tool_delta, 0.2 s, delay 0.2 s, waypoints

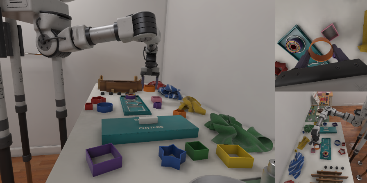R 80 172 955, 0 100 0, 98 0 -22, 72. Base. Camera 272, 1 21 98, 100 -4 0

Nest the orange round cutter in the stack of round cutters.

R510406510501500501498 B500500500
